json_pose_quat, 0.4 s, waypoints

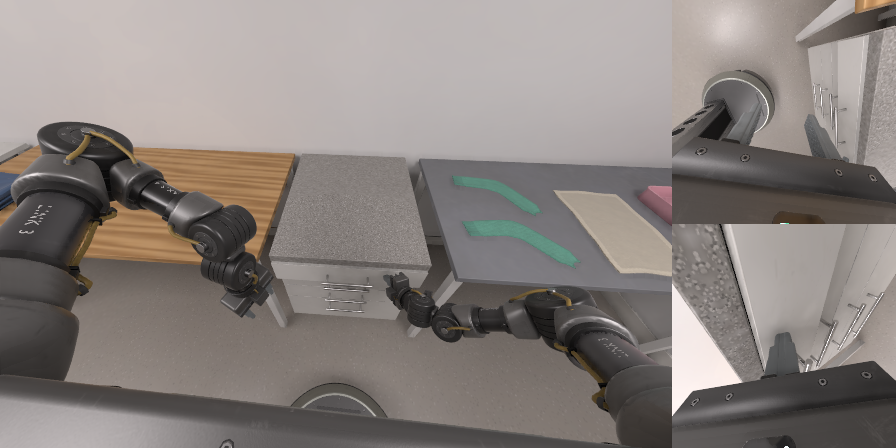R 558 -149 60, 76 33 -56, -51 -21 -83, 0. L 352 228 250, 9 0 -100, 90 -42 8, 61. Base. Head 5 48. Camera 128 7 828, 67 6 -74, 9 -100 0
{"right": {"position": [0.558, -0.149, 0.060], "rotation": [0.393, -0.735, 0.488, -0.258], "gripper": 0.000}, "left": {"position": [0.352, 0.228, 0.250], "rotation": [0.023, 0.843, 0.536, 0.037], "gripper": 0.061}, "base": [0.000, 0.000, 0.000], "head": [0.088, 0.838]}

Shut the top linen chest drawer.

{"right": {"position": [0.570, -0.150, 0.058], "rotation": [0.392, -0.735, 0.489, -0.259]}, "left": {"position": [0.353, 0.227, 0.250], "rotation": [0.022, 0.843, 0.537, 0.038]}, "base": [0.000, 0.000, 0.001], "head": [0.091, 0.837]}
